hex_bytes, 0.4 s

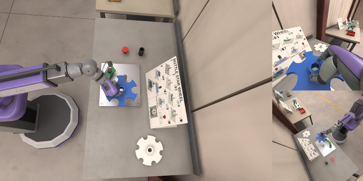R 11 831 286, 54 82 20, 36 -1 -93, 21, tips 15 14 123, 15 66 123, 7 33 70, -8 28 65, -17 31 57. Base. Camera 1054, 11 94 33, 99 -12 0

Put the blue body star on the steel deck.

A8348D8297AC7FE887F10800800800800800800800800800800800800800800800800800800
